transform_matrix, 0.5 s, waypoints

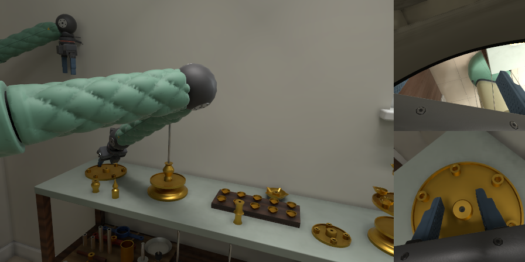R 616 256 48, 0 71 -71, 100 0 0, 46. L 561 522 430, 0 0 -100, 0 -100 0, 110. Base. Camera 150 -852 500, 65 72 -24, 75 -66 6
right matrix: -0.005 1.000 -0.001 0.616 0.707 0.004 0.707 0.256 0.707 0.003 -0.707 0.048; gripper: 0.046
left matrix: 1.000 0.001 -0.002 0.561 0.001 -1.000 -0.001 0.522 -0.002 0.001 -1.000 0.430; gripper: 0.110
base: 0.000 0.000 0.000

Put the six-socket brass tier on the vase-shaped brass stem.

right matrix: -0.004 1.000 -0.002 0.616 0.705 0.004 0.709 0.254 0.709 0.001 -0.705 0.020
left matrix: 1.000 0.000 -0.001 0.561 0.000 -1.000 0.001 0.522 -0.001 -0.001 -1.000 0.431
